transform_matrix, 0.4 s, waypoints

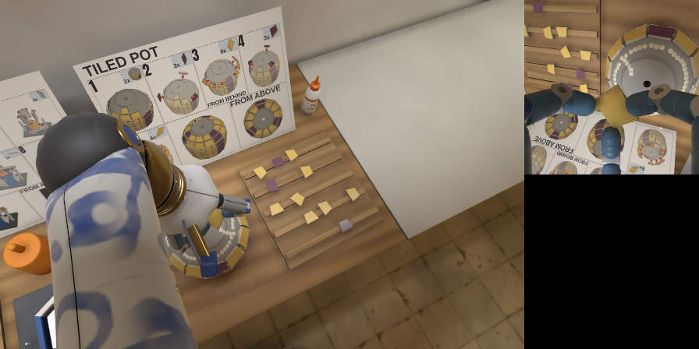R 555 -73 249, -2 -30 -95, 46 85 -28, 30, tips 0 -24 132, 20 11 132, -20 11 132. Base. Camera 409 -57 713, 34 -22 -91, -44 -90 5
matrix: -0.890 0.455 -0.015 0.555 0.438 0.847 -0.302 -0.073 -0.124 -0.276 -0.953 0.249; gripper: 0.030; thumb: 0.000 -0.024 0.132; index: 0.020 0.011 0.132; middle: -0.020 0.011 0.132
base: 0.000 0.000 0.000

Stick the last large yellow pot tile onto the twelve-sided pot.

matrix: -0.672 0.739 -0.039 0.572 0.606 0.519 -0.603 0.005 -0.426 -0.429 -0.797 0.198; gripper: 0.015; thumb: 0.000 -0.020 0.130; index: 0.013 0.007 0.128; middle: -0.013 0.007 0.128
